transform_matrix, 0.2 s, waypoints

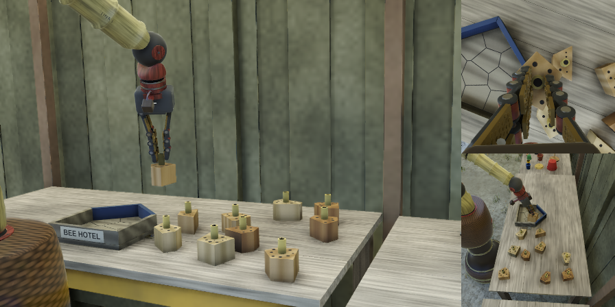R 546 -188 225, 33 8 -94, 21 -98 -1, 15. Camera -735 -701 416, 96 24 -15, 24 -97 -3
matrix: 0.922 0.211 0.325 0.546 0.196 -0.978 0.078 -0.188 0.334 -0.008 -0.942 0.225; gripper: 0.015

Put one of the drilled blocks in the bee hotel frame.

matrix: 0.714 0.657 0.243 0.590 0.614 -0.754 0.236 -0.116 0.338 -0.019 -0.941 0.215; gripper: 0.000
